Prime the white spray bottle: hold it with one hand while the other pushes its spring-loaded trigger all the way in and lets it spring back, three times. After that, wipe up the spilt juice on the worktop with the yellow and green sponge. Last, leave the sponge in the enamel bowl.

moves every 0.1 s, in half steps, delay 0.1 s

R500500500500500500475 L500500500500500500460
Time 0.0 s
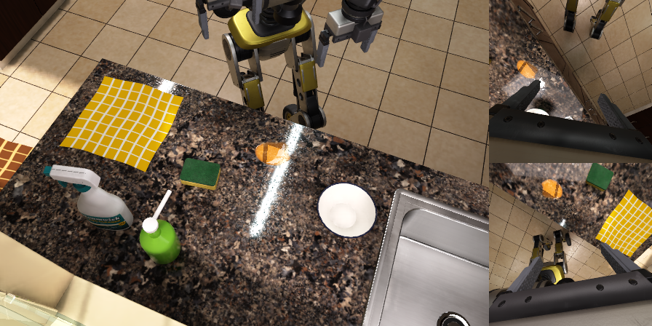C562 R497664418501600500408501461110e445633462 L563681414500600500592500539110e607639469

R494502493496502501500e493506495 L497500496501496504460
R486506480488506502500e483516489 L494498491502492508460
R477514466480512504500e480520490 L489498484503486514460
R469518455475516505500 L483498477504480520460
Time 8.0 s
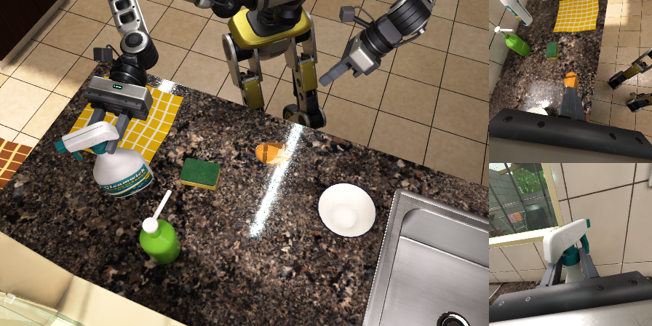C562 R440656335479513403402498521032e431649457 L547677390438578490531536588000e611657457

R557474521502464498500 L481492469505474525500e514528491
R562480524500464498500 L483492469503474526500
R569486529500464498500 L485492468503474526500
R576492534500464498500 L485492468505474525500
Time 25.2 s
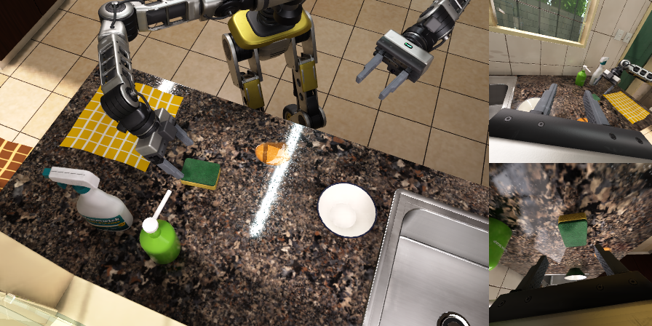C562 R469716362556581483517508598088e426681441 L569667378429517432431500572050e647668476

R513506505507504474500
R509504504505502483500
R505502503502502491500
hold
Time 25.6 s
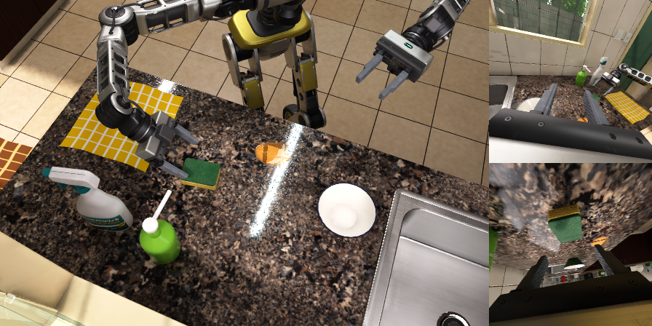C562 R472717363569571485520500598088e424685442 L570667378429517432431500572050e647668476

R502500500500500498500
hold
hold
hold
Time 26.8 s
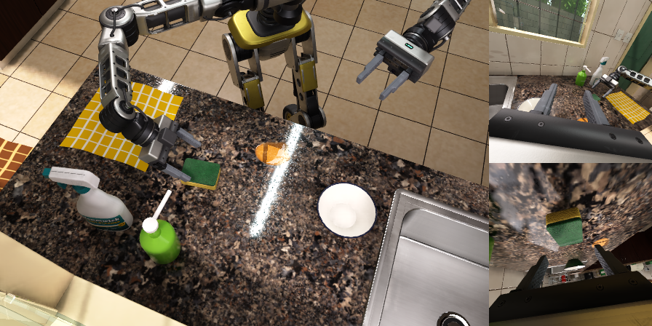C562 R473722363569570485521500598088e424686442 L570667378429517432431500572050e647668476

R518554496
R516552497
R514542497
R509530496
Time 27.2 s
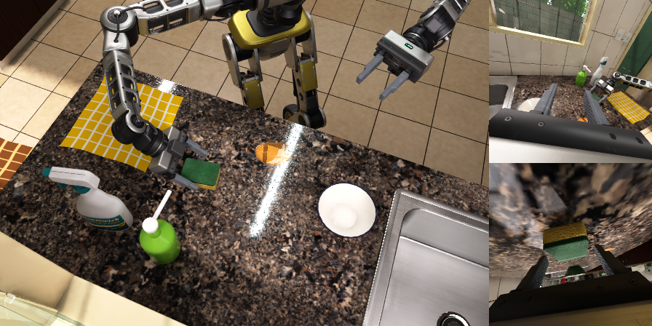C562 R477733362569571485521500598088e425685441 L570667378429517432431500572050e647668476

R505516497
hold
hold
R498500500500500500460
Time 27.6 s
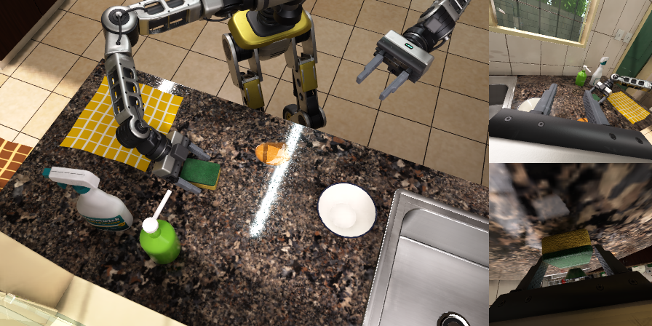C562 R478736362569571485521500598088e426684439 L570667378429517432431500572050e647668476

R500500500500500500460
R500500500500500500461
hold
hold
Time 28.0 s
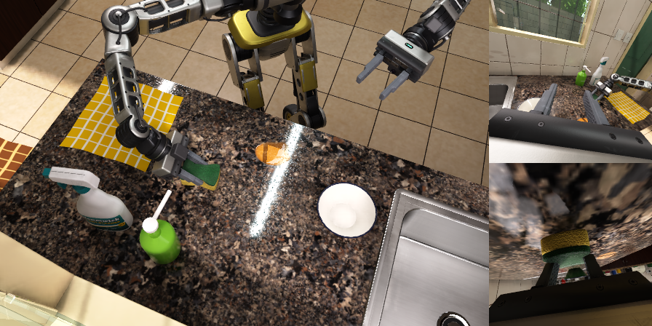C562 R478736362569570485521500598042e426684439 L570667378429517432431500572050e647668476

hold
R500480502
R503460504
R524454520
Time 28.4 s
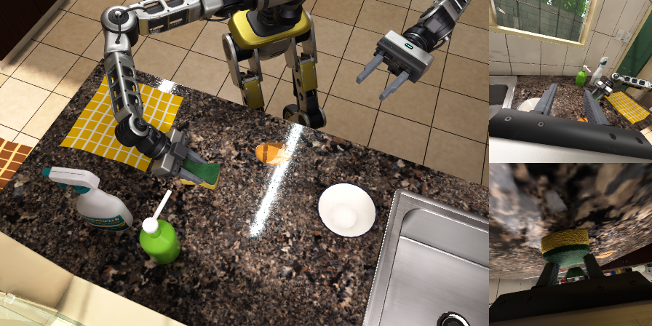C562 R478733362569570485521500598042e426684440 L570667378429517432431500572050e647668476

R546464538
R564482552
R572500561e487554525
R576508564e492544522
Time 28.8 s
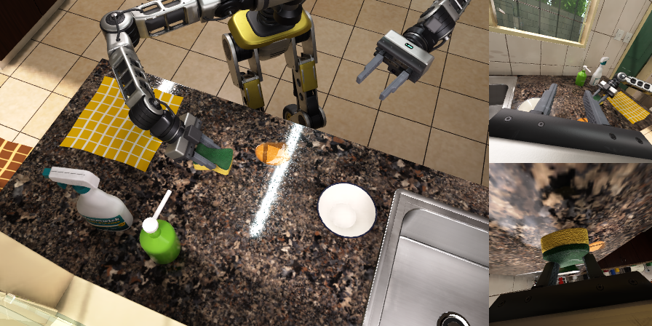C562 R489727371569571485521500598042e423691444 L570667378429517432431500572050e647668476

R574510565
R574506561
R567508558
R552508545
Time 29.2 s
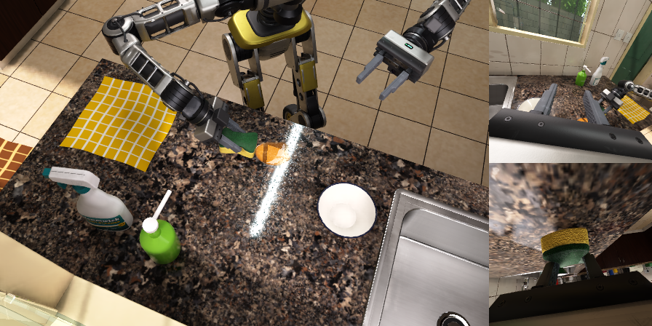C562 R505729384569571485521501598042e422699448 L570667378429517432431500572050e647668476

R535504530
R517502515
hold
hold
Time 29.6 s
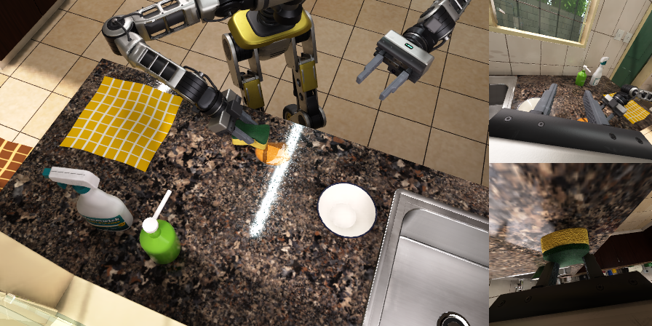C562 R511730389569571485521500598042e422699448 L570667378429517432431500572050e647668476

hold
hold
hold
hold
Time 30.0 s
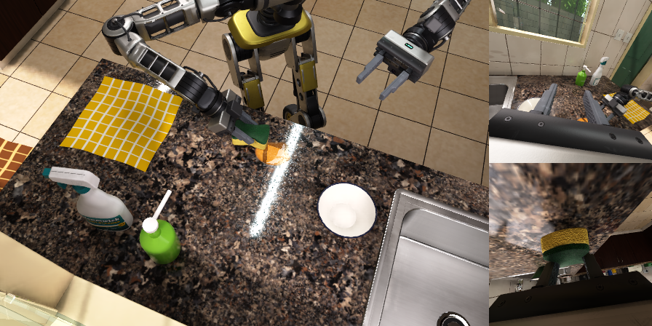C562 R511730389569571485521500598042e422699448 L570667378429517432431500572050e647668476

Re502514500
Re504524499
Re504526499
Re506532499
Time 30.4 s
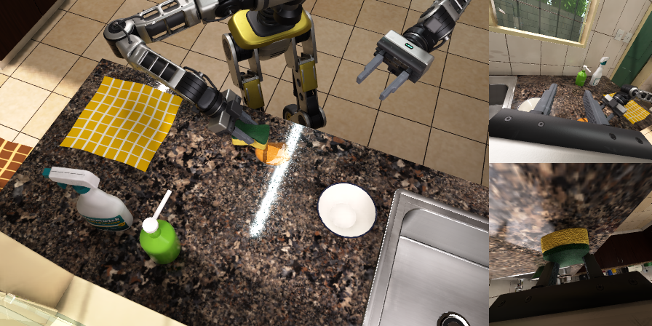C562 R511730389569570485521500598042e422701448 L570667378429517432431500572050e647668476

R498500500e510540498
R498500500e514544497
R500516500e515548501
R502532500e511540504
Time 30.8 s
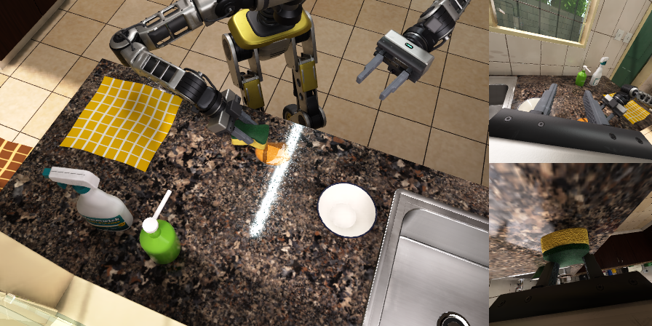C562 R511730389569570485520500598042e424709448 L570666378429517432431500572050e647668476

R512536498e508518498 L500502500
R525528495e507498484
R547514489e515492464
R562510485e533512450
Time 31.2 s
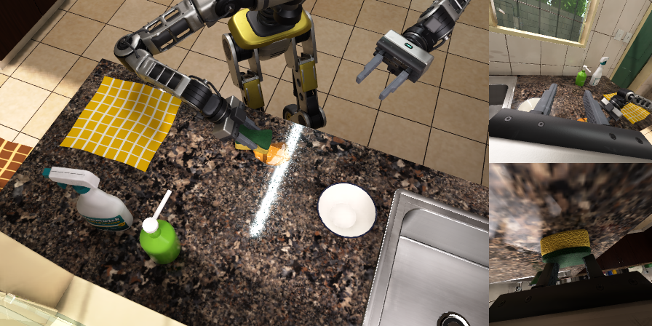C562 R515736389570570485520500598042e426714447 L570667378429517432431500572050e647668476

R572506483e550538445
R576506485500502500500
R580506484
R580504484
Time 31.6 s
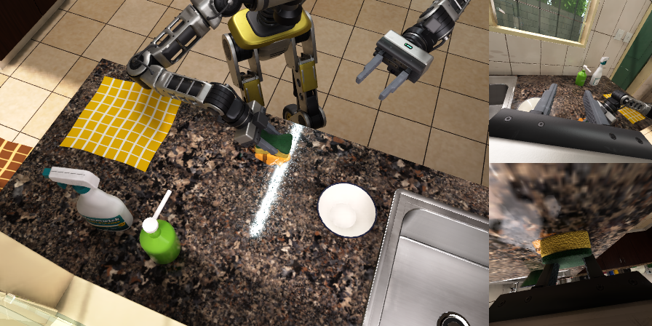C562 R530736385569571485521501598042e435720436 L570667378429517432431500572050e647668476

R566504474
R543504459 L500500500
R499504465
R457506488
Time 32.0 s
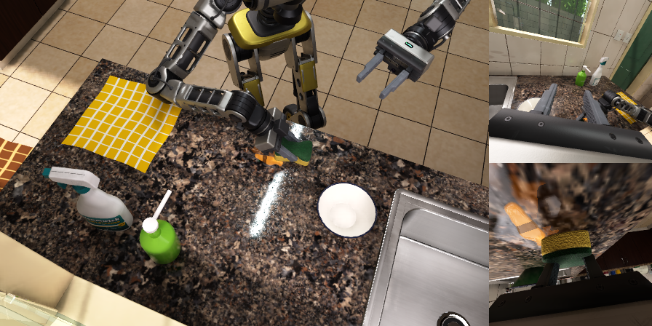C562 R541736379569571485521501598042e448725426 L570666379429517432431500572050e647668476

R425506505
R417504515
R420506516
R420506516
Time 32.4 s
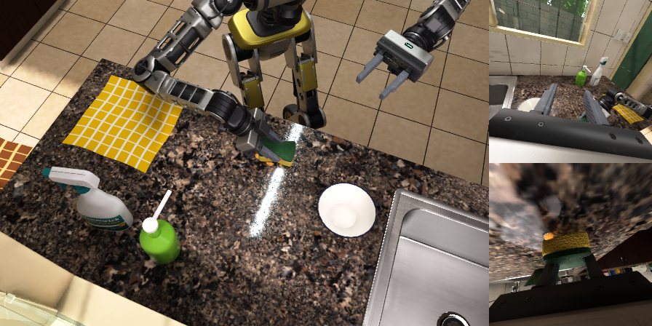C562 R527736380570570484521501598042e439721433 L570667378429517432431500572050e647668476

R421504512e445450550
R424504507e458452543
R453504489e487482515
R494504471e518516480
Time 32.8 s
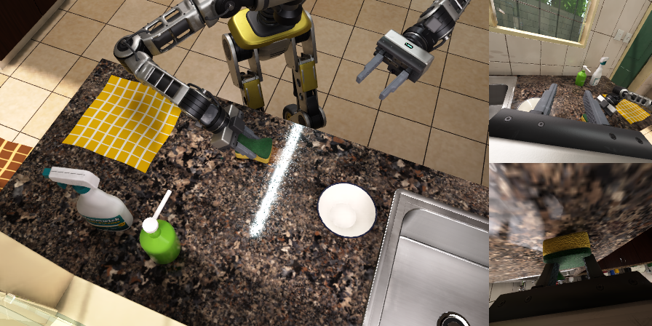C562 R512736382570570484521501598042e427711443 L570667378429517432431500572050e647668476

R531504463
R557504470500500502500
R573504479
R580504484
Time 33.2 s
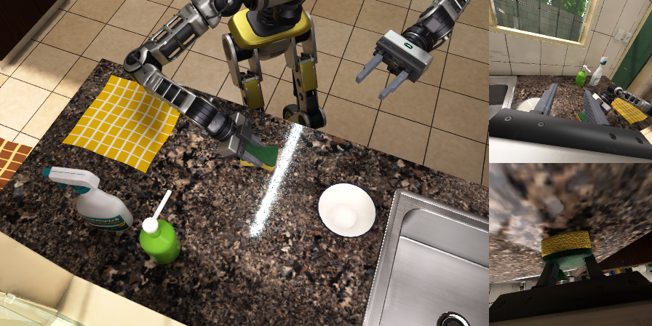C562 R519736376569571485521500598042e433717437 L569667378429517432431500572050e647668476

R580504484
R578504484
R570492482500502500500
R555468481500506500500
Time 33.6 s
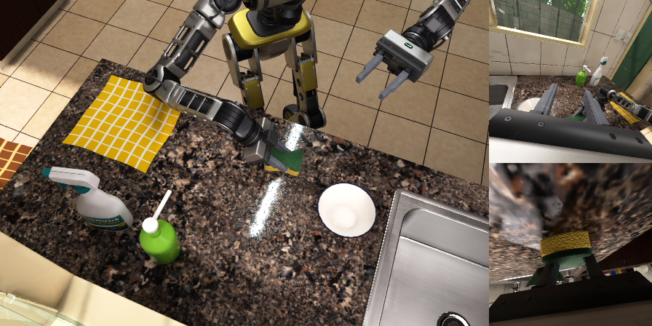C562 R536736372569571485521500598042e446723427 L570667378429517432431500572050e647668476

R542438475500512500500
R530414467500518498500
R533418452500520498500
R548444433500522500500
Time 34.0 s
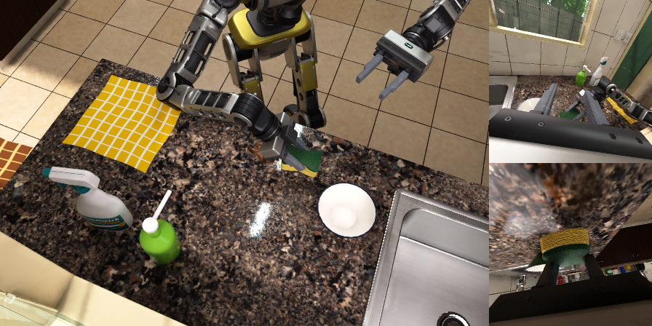C562 R544722366568571479530500595042e457721418 L570667378429517432431500572050e647668476

R559470417500520500500
R562486412500520500500
R561496410498520500500
R562500412498518498500
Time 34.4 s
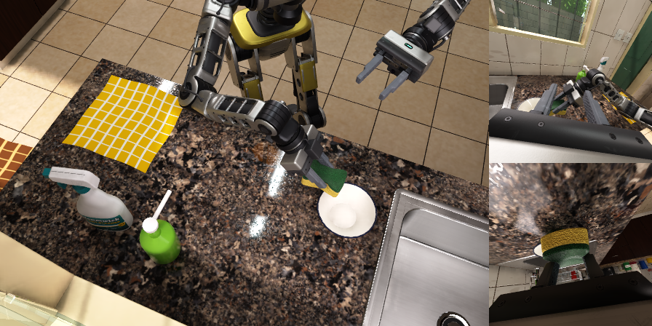C562 R557716349563571470544499590042e474714409 L570667378429517432431500572050e647668476

R552500426498514498500
R536500448498512500500
R520500467
R509500484
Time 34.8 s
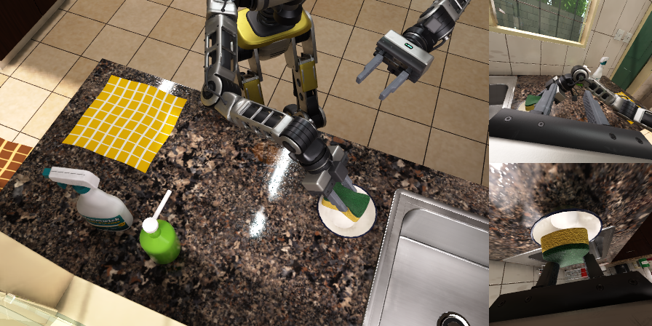C562 R567716335560571463552500585042e490707405 L570667378429517432431500572050e647668476

R503500493500502498500
hold
hold
hold
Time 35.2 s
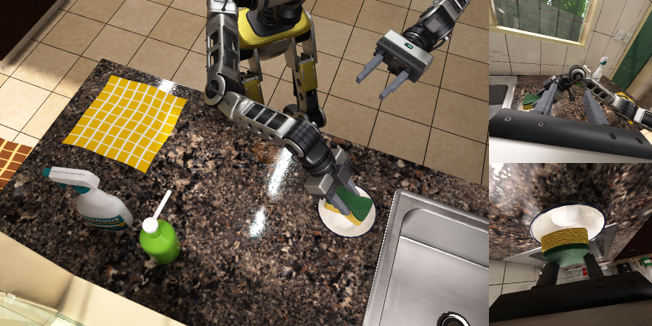C562 R568716333560571462553500585042e492706405 L570667378429517432431500572050e647668476

R500518500
R500536500
R502546500
R502544500
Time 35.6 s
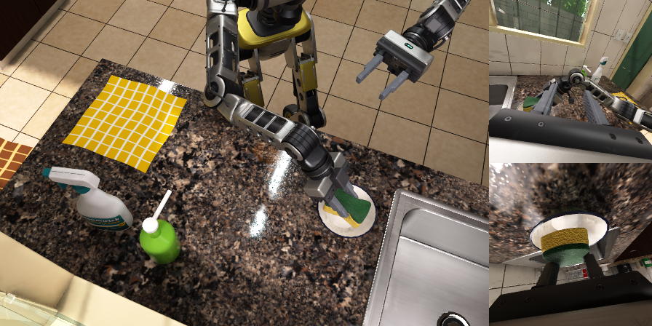C562 R568721333560571462553500585042e491708405 L570667378429517432431500572050e647668476

R502542500
R502536500
R500520500
hold
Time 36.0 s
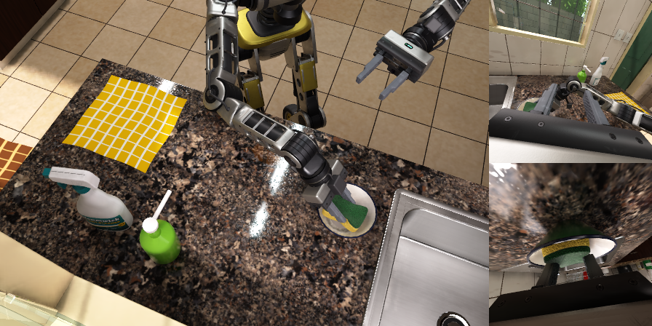C562 R568729333560570462553500585042e491712406 L570667378429517432431500572050e647668476

R498502500
hold
R500502500500500502530
hold
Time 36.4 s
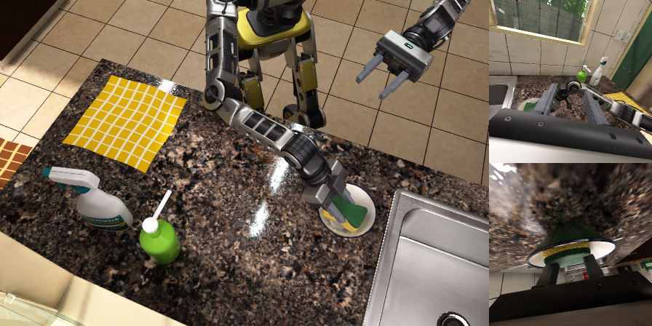C562 R568729334560571462553500585045e490713406 L570667378429517432431500572050e647668476

hold
hold
hold
hold
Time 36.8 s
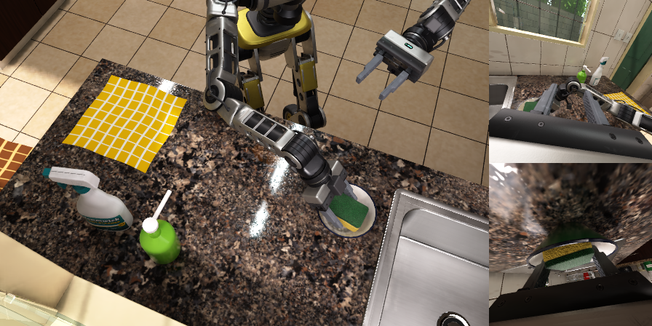C562 R568729333560571462553500585072e491713406 L570667378429517432431500572050e647668476

R495478503
R487454507e493490497
R480430512
R477416515
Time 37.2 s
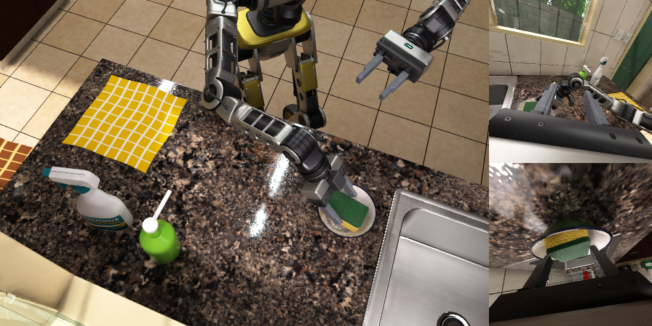C562 R566723335560571462553500585072e490711406 L570667378429517432431500572050e647668476

R473404518
R471404518
R471408518
R473416518
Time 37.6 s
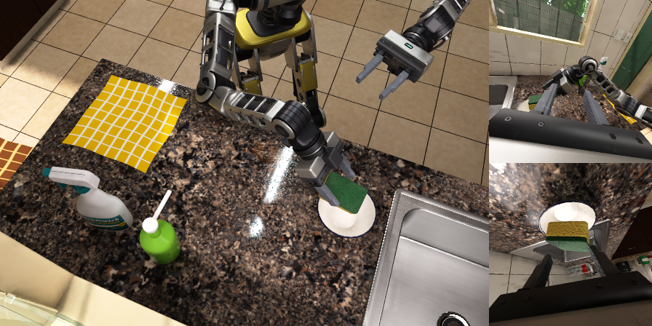C562 R561703338560571462553500585072e487704404 L570667378429517432431500572050e647668476

R478434513
R486456509
R493480504
hold
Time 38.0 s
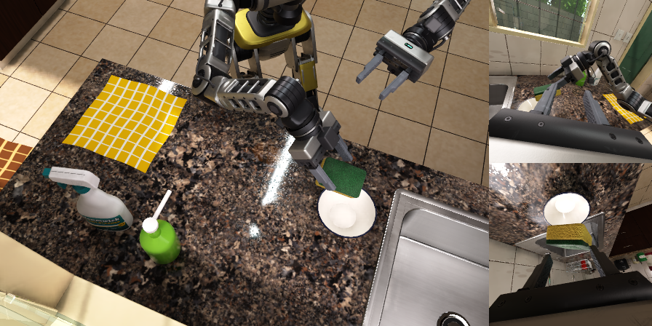C562 R556690341560571462553500585072e485696403 L570667378429517432431500572050e647668476

R500500500
hold
hold
hold
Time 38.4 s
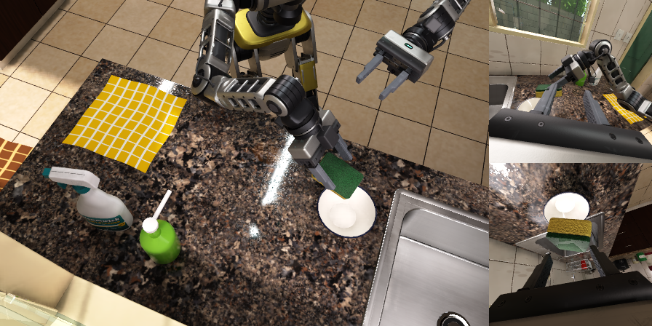C562 R556690341560571462553500585072e485696403 L570667378429517432431500572050e647668476

R500500500
hold
hold
hold
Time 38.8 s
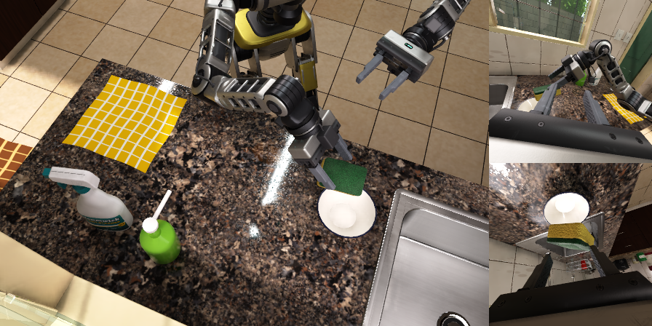C562 R556690341560571462553500585072e485696403 L570667378429517432431500572050e647668476

hold
hold
hold
hold
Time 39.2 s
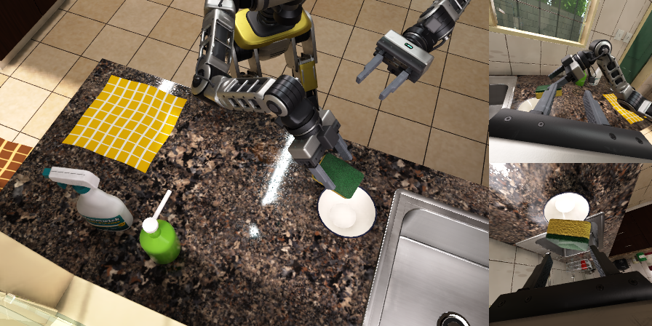C562 R556690341560571462553500585072e485696403 L570667378429517432431500572050e647668476

hold
hold
hold
hold
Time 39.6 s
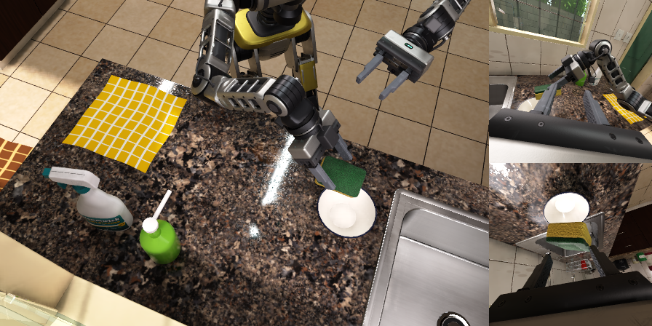C562 R556690341560571462553500585072e485696403 L570667378429517432431500572050e647668476

hold
hold
hold
hold
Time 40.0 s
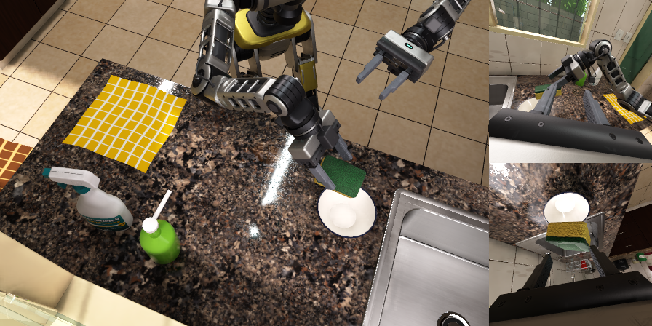C562 R556690341560571462553500585072e485696403 L570667378429517432431500572050e647668476

hold
hold
hold
hold
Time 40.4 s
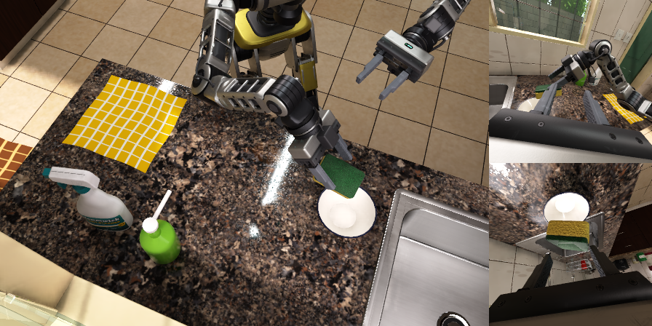C562 R556690341560571462553500585072e485696403 L570667378429517432431500572050e647668476

hold
hold
hold
hold
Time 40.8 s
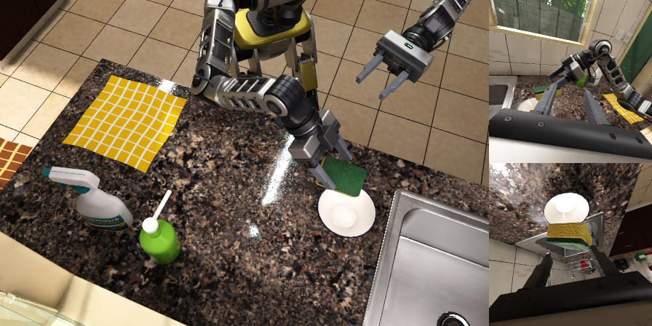C562 R556690341560571462553500585072e485696403 L570667378429517432431500572050e647668476

R511518494
R522538485
R531552480
R532556477
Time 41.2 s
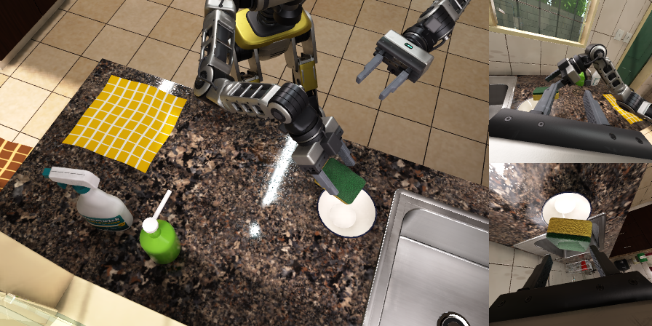C562 R559695339560571463553500585072e486697403 L570667378429517432431500572050e647668476

R531556480
R525556483
R516554489
R511552494
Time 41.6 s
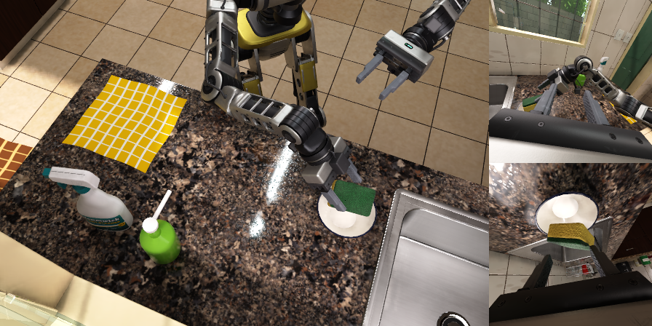C562 R565707335560571463553500585072e490701404 L570667378429517432431500572050e647668476

R505548497e501530506
R502544498e500532508
R500542500
R500544500
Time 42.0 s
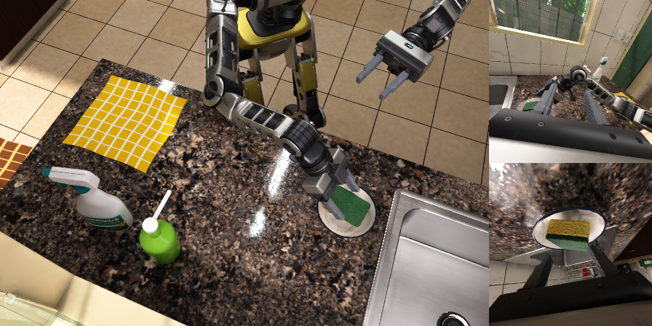C562 R566718334560571462553500585072e491707405 L570667378429517432431500572050e647668476

R498540500
R498534500
R500520500
R500510500
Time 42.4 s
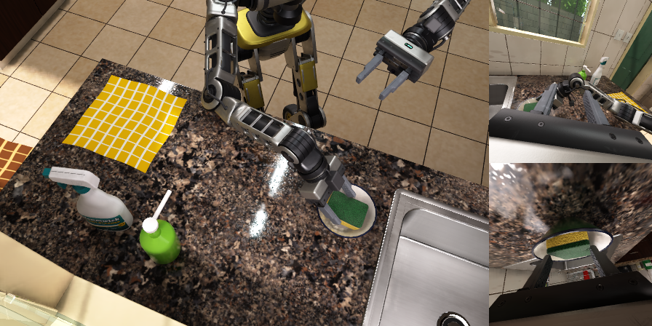C562 R566725334560571462553500585072e489712406 L570667378429517432431500572050e647668476

hold
hold
R500500500500500500524
hold
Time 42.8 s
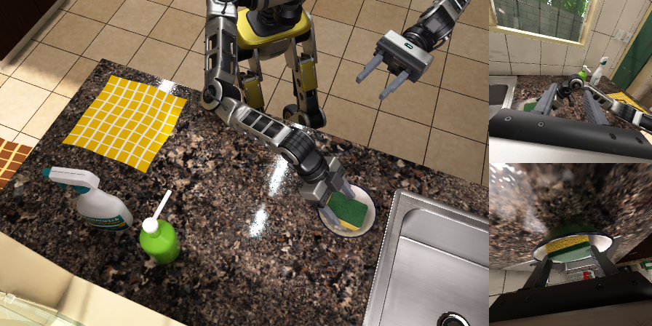C562 R566726334560571462553500585072e489713406 L570667378429517432431500572050e647668476

hold
hold
hold
hold
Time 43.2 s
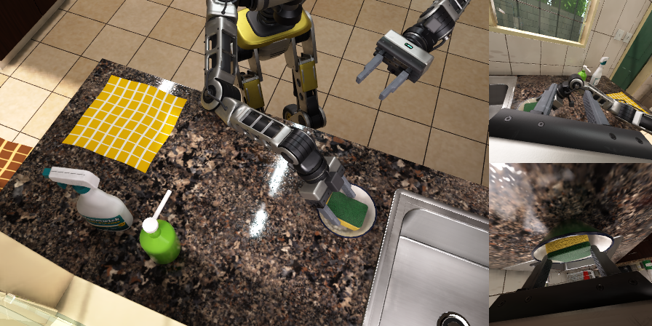C562 R566726334560571462553500585090e489713406 L570667378429517432431500572050e647668476

hold
hold
R498480500
R495456503
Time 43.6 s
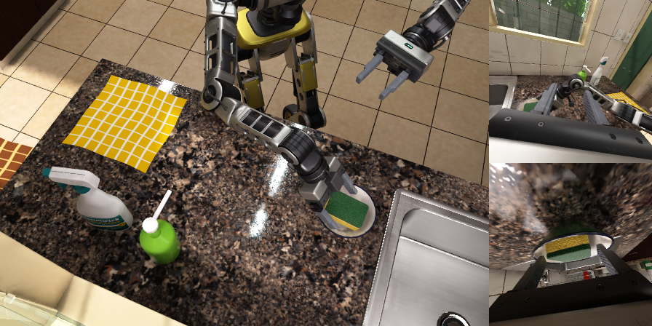C562 R566726334560571463553500585096e489713406 L570667378429517432431500572050e647668476

R487430509
R480416512
R473410516
R467412521
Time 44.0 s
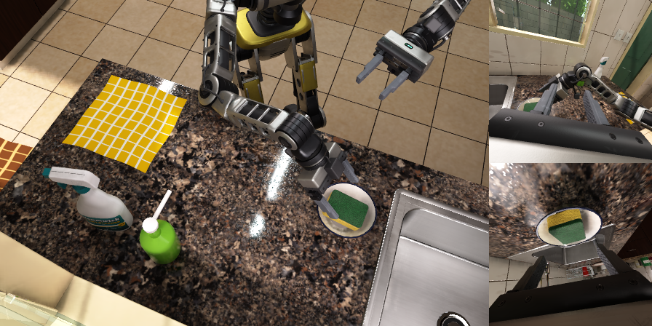C562 R563711336560571462553500585096e488707405 L570667378429517432431500572050e647668476

R466416521
R467424519
R475442515
R484460511
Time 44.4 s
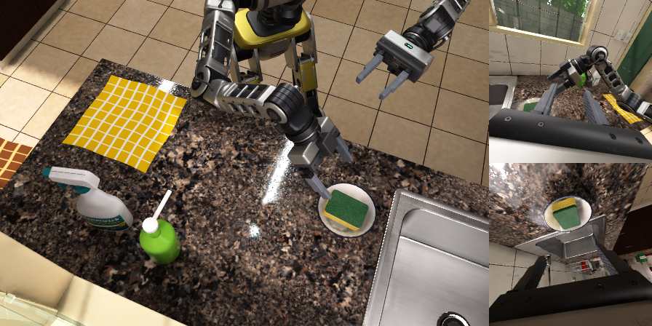C562 R556693341560571462553500585096e484699404 L570667378429517432431500572050e647668476

R493480506
hold
R500500500
hold
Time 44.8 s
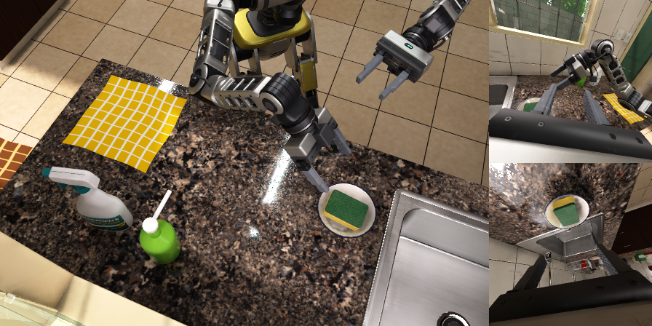C562 R554690342560571462553500585096e483696404 L570667378429517432431500572050e647668476

hold
hold
hold
hold
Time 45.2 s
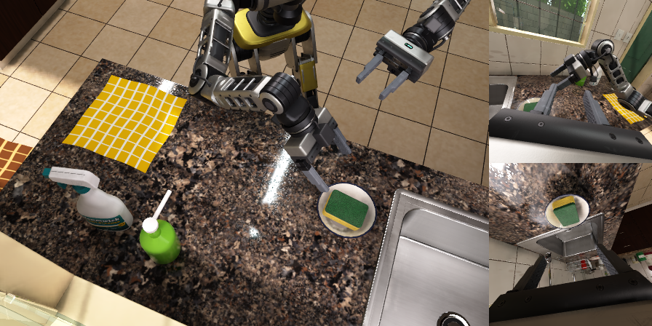C562 R554689342560571462553500585096e483696404 L570667378429517432431500572050e647668476

hold
hold
hold
hold
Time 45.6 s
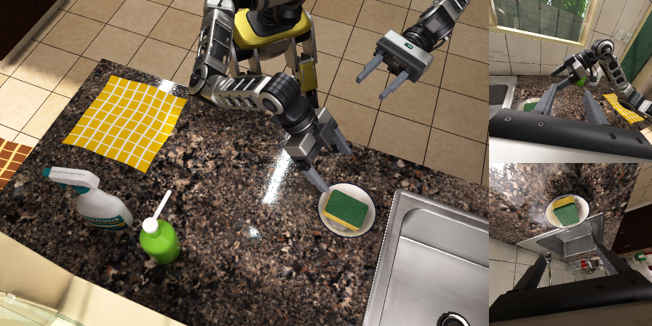C562 R554689342560571462553500585096e483696404 L570667378429517432431500572050e647668476

hold
hold
hold
hold
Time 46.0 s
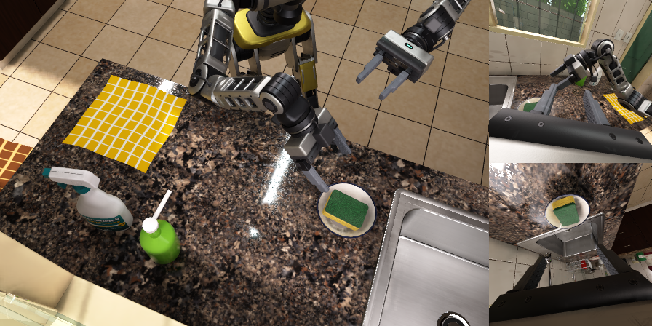C562 R554689342560571462553500585096e483696404 L570667378429517432431500572050e647668476

done
